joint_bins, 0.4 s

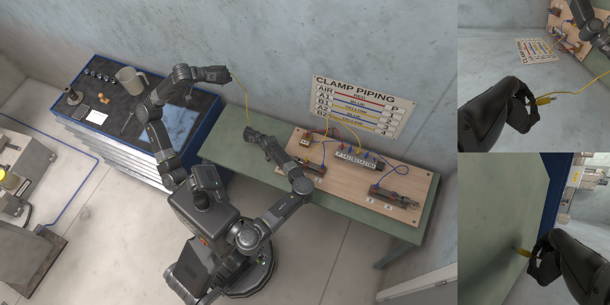R joints 89 9 -95 81 103 -24 -93, 527 196 30, 66 50 -56, -65 76 -8, 0, tips 18 37 108, 19 53 109, 6 43 74, -10 40 66, -21 39 59. L joints 146 52 -87 87 103 -76 -44, 499 264 481, 72 27 -64, -34 94 0, 0, tips 17 -38 106, 19 -52 109, 7 -45 63, -10 -43 55, -22 -42 51. Torso joints 234. Base. Camera -91 -534 1594, 25 42 -87, 66 -73 -16

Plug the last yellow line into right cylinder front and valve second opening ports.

128 128 128 128 128 128 128 1 128 130 126 128 126 126 128 128 125 128 128 124 129 129 125 128 128 128 128 128 128 128 0 128 128 128 128 128 128 128 128 128 128 128 128 128 128 128 128 128 128 128
